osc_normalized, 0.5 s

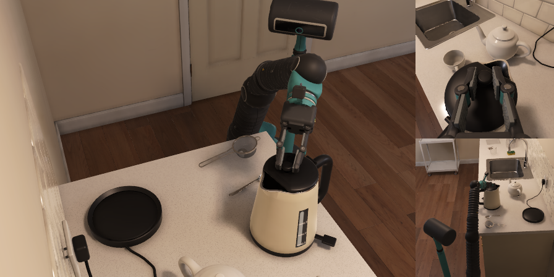R 618 305 1137, 90 10 -43, 11 -99 0, 23. Camera 1349 449 1824, -69 -31 -65, -40 91 -1

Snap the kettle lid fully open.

[-0.009, 0.008, 0.030, -0.064, -0.024, -0.001, 0.64]
